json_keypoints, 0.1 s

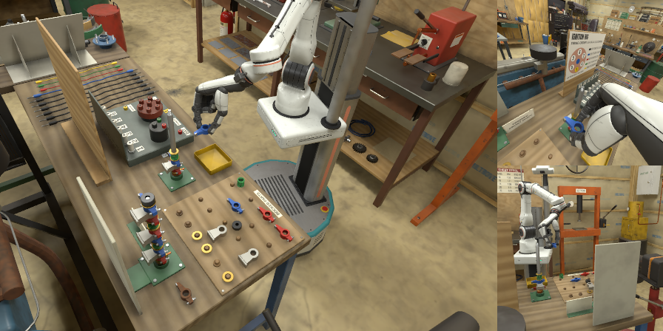R 535 263 292, 30 24 -92, 63 -78 0, 12, tips 21 42 177, 22 87 178, 10 63 89, -14 60 79, -31 59 72. Base. Camera 755 1105 983, -30 -64 -71, -93 35 8
{"arm": {"points": [498.9, 234.0, 402.5, 524.8, 275.9, 291.8, 545.2, 250.8, 291.8], "thumb": [21.3, 41.5, 176.7], "index": [21.8, 87.0, 178.2], "middle": [9.7, 63.4, 89.2], "ring": [-14.0, 60.1, 79.2], "little": [-31.1, 59.4, 72.0]}, "base": [0.0, 0.0, 0.000]}

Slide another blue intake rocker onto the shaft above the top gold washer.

{"arm": {"points": [526.9, 211.9, 440.9, 555.0, 250.1, 330.2, 568.3, 235.1, 330.2], "thumb": [22.4, 53.6, 174.1], "index": [24.1, 74.4, 175.1], "middle": [9.7, 63.5, 89.2], "ring": [-14.2, 60.5, 79.0], "little": [-30.5, 59.4, 71.9]}, "base": [-0.1, 0.0, 0.000]}
